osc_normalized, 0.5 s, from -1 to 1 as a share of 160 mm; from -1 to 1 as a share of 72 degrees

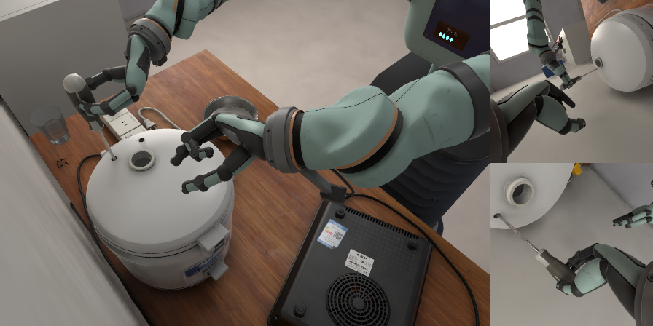R 750 -264 397, 95 -28 -14, 28 96 -5, 23, tips 15 20 105, 20 56 106, 6 56 105. L 724 -47 427, 85 -25 -47, 28 96 0, 15, tips 13 -20 104, 13 -59 105, 5 -37 62. Camera 834 185 778, -39 -45 -80, -76 65 1

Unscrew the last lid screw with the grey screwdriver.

[0.100, 0.007, -0.003, -0.040, 0.017, -0.636, 0.79, -0.010, -0.002, 0.001, 0.000, 0.000, 0.000, 0.000, 0.000, 0.000, 0.003, 0.002, -0.002, 0.000, 0.000, 0.000, 0.63, 0.000, 0.000, 0.000, 0.000, 0.000, 0.000, 0.000, 0.000, 0.000]
